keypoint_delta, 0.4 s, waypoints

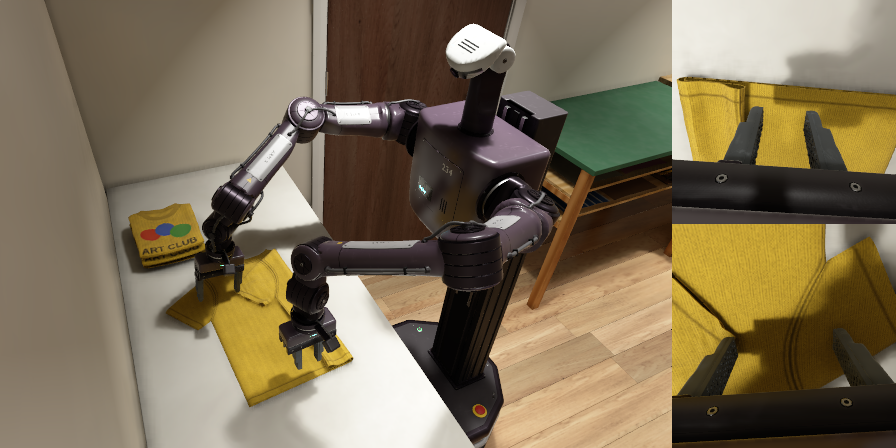R -267 924 868, -12 99 -6, -87 -14 -48, 85. L -30 896 648, 0 100 0, -88 0 -48, 36. Base. Camera 1753, 2 62 78, 100 -3 0

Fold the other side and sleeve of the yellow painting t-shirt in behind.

R489461493514495509513508508 L500500500 B500500500
